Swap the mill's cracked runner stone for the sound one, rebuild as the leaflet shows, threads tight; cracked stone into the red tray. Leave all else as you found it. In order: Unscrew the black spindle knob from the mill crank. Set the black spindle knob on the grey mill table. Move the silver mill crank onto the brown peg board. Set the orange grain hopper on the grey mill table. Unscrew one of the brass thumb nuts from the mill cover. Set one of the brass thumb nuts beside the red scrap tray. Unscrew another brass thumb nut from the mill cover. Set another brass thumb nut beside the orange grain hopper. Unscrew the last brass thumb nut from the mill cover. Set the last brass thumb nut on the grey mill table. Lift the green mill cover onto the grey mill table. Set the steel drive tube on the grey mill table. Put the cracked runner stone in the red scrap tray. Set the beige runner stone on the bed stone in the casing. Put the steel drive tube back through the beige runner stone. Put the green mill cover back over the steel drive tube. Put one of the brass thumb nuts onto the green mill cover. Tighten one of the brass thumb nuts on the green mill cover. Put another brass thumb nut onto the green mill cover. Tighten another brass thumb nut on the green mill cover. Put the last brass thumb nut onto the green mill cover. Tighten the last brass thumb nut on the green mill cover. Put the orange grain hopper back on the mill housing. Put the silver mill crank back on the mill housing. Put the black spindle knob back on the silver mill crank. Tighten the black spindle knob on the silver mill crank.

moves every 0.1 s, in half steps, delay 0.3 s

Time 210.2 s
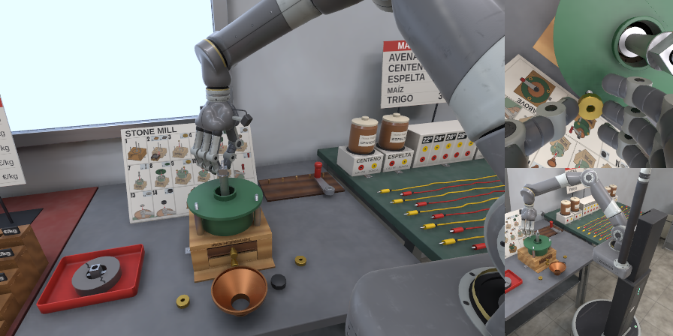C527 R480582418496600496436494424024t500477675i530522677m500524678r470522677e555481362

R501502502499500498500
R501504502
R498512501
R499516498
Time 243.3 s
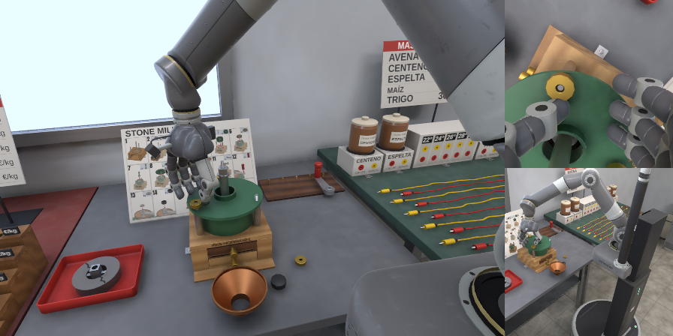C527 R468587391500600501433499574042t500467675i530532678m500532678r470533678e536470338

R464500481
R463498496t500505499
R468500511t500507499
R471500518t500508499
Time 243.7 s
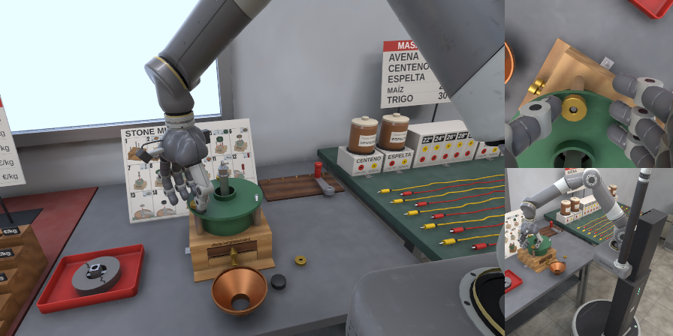C527 R463588385500600500433500574049t500460677i530532678m500532678r470533678e534470336

R473500524t500509499
R474500537t500509499
R473500546t500507499
R503500552t500502499
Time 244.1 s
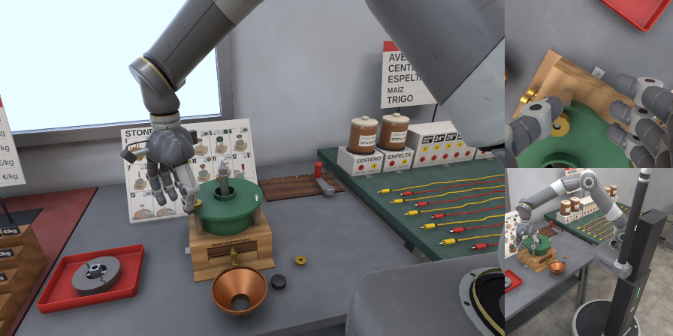C527 R456588387500600500433500575046t500463676i530532678m500532678r470533678e529474338

R544500554t500498500
R561498525
R556498483
R535498461
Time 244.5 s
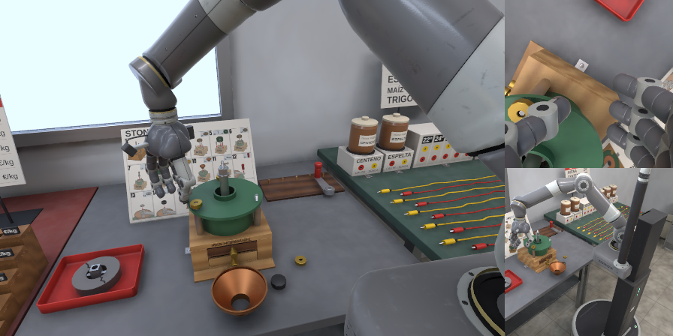C527 R458588398500600500433500575041t500468676i530532678m500532678r470533678e529477343

R519498464
R508500472
R500500472t500498500
R491500466
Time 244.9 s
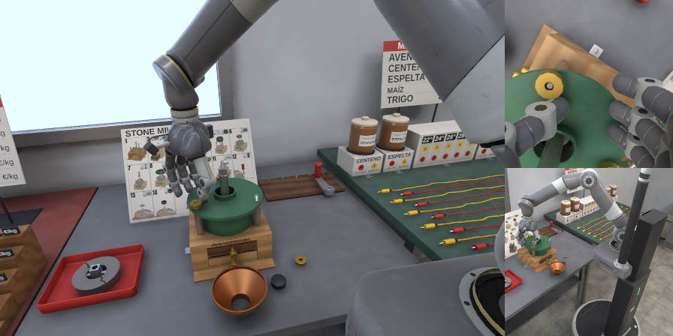C527 R467587393499600501433499575042t500467676i530532678m500532678r470533678e535471339

R480500462
R468500470
R462500482
R465500498t500505500
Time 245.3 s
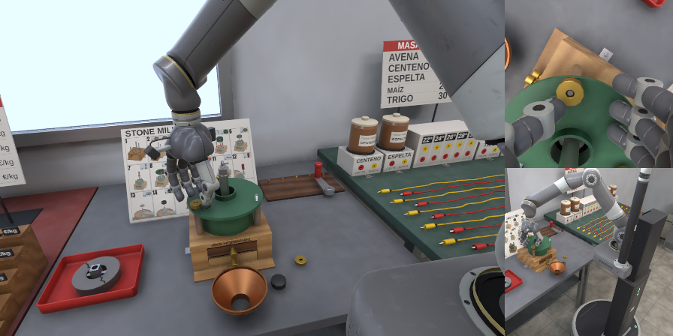C527 R467587387500600500433500574047t500462676i530532678m500532678r470533678e535469336

R470500511t500506499
R472500520t500508499
R472500526t500509499
R472500536t500510499
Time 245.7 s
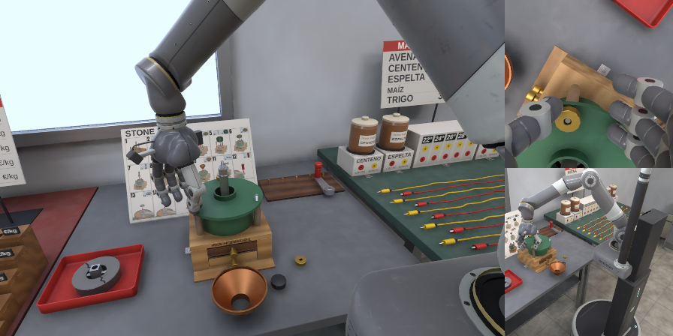C527 R459588385500600500433500575049t500460677i530532678m500532678r470533678e532471337

R473500546t500508499
R505500553t500502500
R546500556t500498500
R561498525t500496500
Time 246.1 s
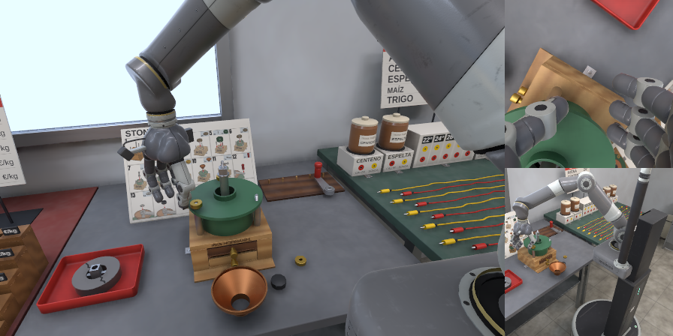C527 R454587390500600500434500575042t500467676i530532678m500532678r470533678e528475339

R554498481
R535498461
R519498464
R508500472
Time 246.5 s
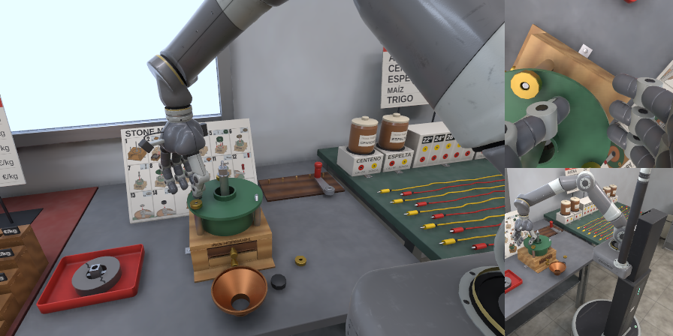C527 R464588397500600500433500575043t500466676i530532678m500532678r470533678e533474342

R502502470
R491500466
R479500465t500498501
R478500476
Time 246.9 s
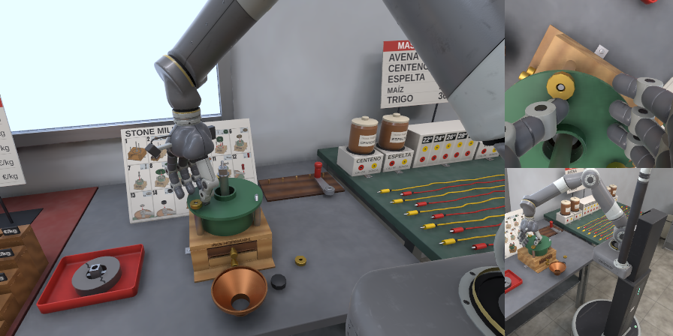C527 R468587391500600501433499574043t500466675i530532678m500532678r470533678e536470338

hold
Rt500505499
Rt500506499
Rt500507499
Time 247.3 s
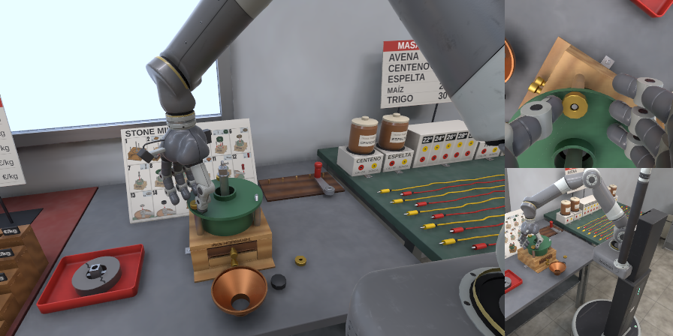C527 R465588386500600500433500574048t500461677i530532678m500532678r470533678e535469336

R486498499t500508499
R474498493t500508498
R465500498t500509498
R465500511t500510498
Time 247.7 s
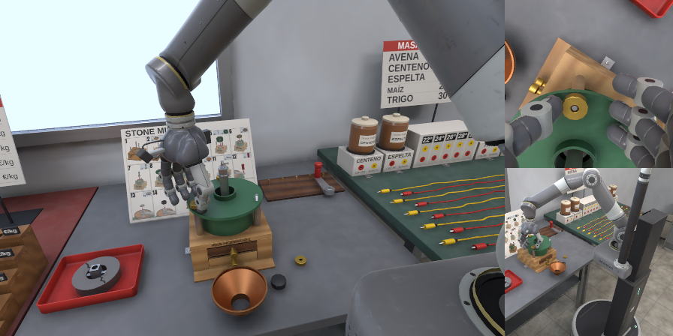C527 R465588385500600500433500575048t500461677i530532678m500532678r470533678e535469336

R471500521t500510498
R474498529t500510498
R475500536t500509498
R474500544
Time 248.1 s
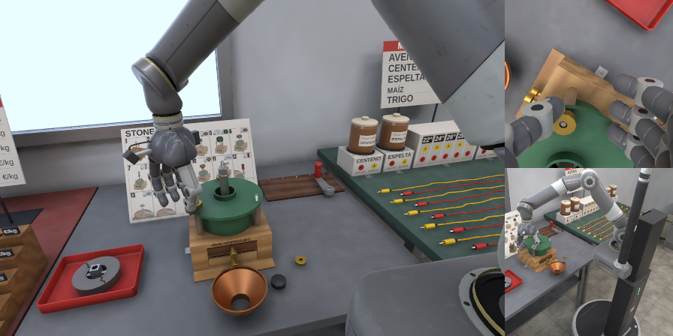C527 R458588385500600500434500575045t500464676i530532678m500532678r470533678e530472337

R503500552t500497501
R543500555t500494501
R561498525
R556498480
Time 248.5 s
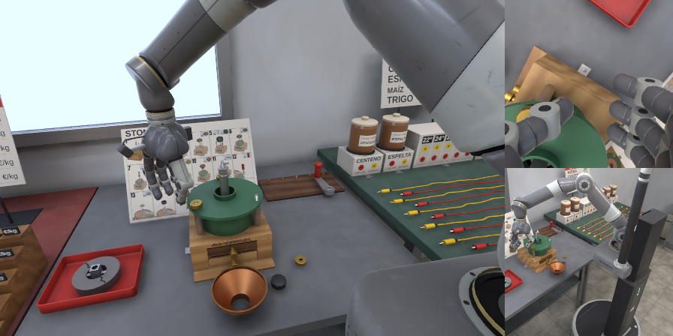C527 R454588395500600500433500575037t500472674i530532678m500532678r470533678e527478342

R534500459
R519500466
R509500470t500497501
R502500467
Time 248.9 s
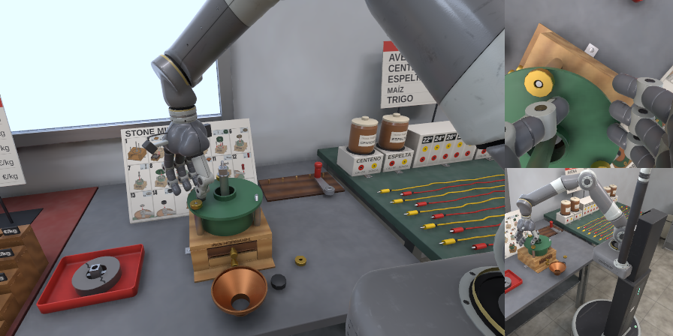C527 R466587395499600501433499574041t500468675i530532678m500532678r470533678e534472340

R491500466t500496501
R479500465t500496501
R469500471
R464500481t500503500
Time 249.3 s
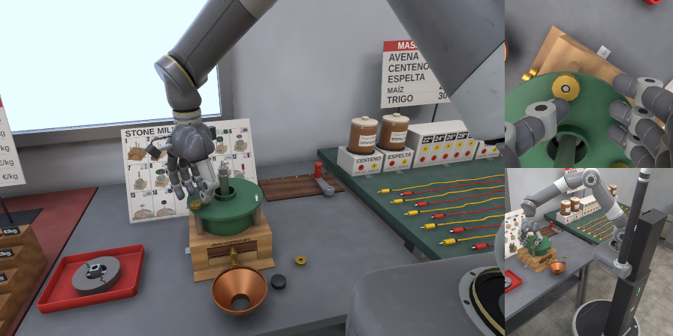C527 R468587389500600500433500574045t500464676i530532678m500532678r470533678e536469337

R463500496
R468500511t500506499
R472500520t500507499
R475500526t500509499
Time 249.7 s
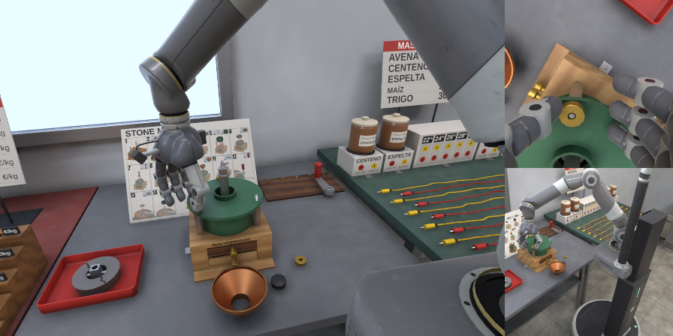C527 R462587384500600500433500574049t500460677i530532678m500532678r470533678e534470336

R474500537t500509499
R473500546t500508499
R503502552t500502499
R544500554t500499500
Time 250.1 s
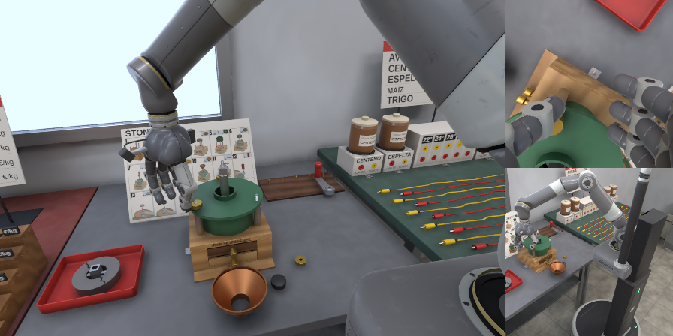C527 R455587389500600500434500575044t500465676i530532678m500532678r470533678e528475339

R561498525t500497500
R554498481
R535500461
R521498465
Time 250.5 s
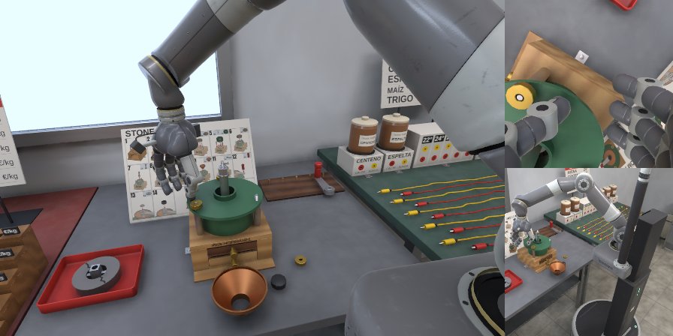C527 R461588399500600500434500575042t500467676i530532678m500532678r470533678e531476343

R509500470
R500500469t500497501
R491500466t500496501
R479500465
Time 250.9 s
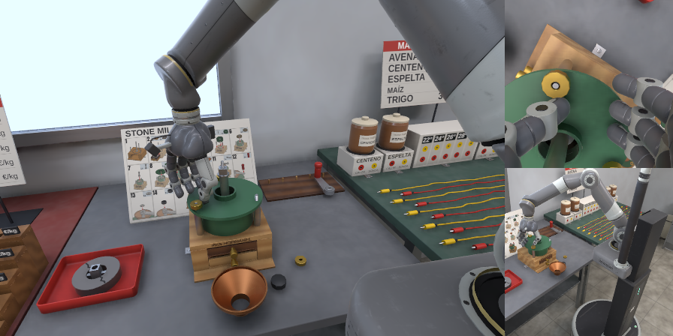C527 R467587392500600501433499574041t500468675i530532678m500532678r470533678e536470339

R468500470t500499500
R464502481
R465502498t500505499
R470500511t500506499
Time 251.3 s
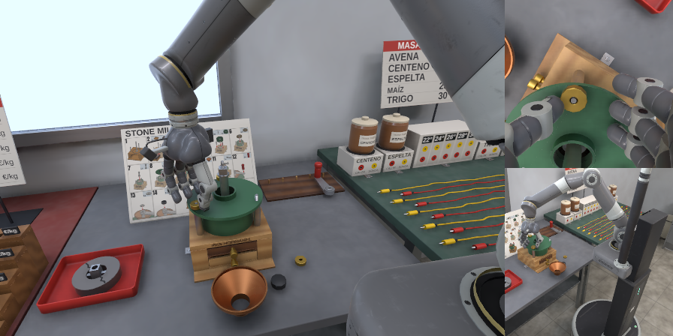C527 R466587386500600500433500574048t500461677i530532678m500532678r470533678e535469337

R482500512t500507499
R492500509t500509499
Rt500509498
Rt500509498
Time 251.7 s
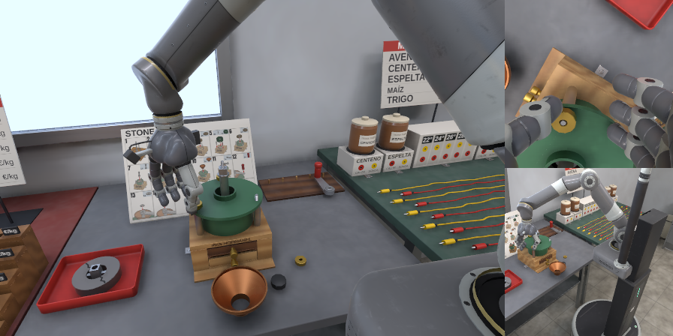C527 R459588385500600500433500575049t500460677i530532678m500532678r470533678e531472337

Rt500509498
R500500510
R491500518
R482500528
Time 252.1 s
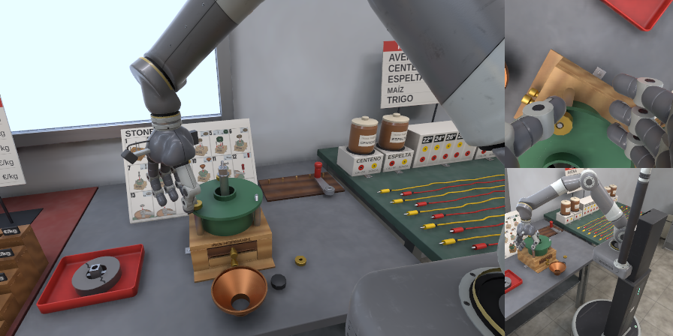C527 R458588385500600500434500575045t500464676i530532678m500532678r470533678e531472337

R474500537
R480500545t500499500
R515500553t500496501
R550500549t500495501
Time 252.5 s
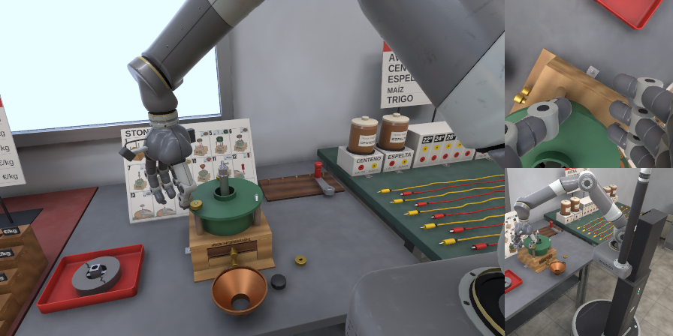C527 R455587390500600500434500575039t500470675i530532678m500532678r470533678e528476340

R560498510
R548498471
R530500460
R517500470
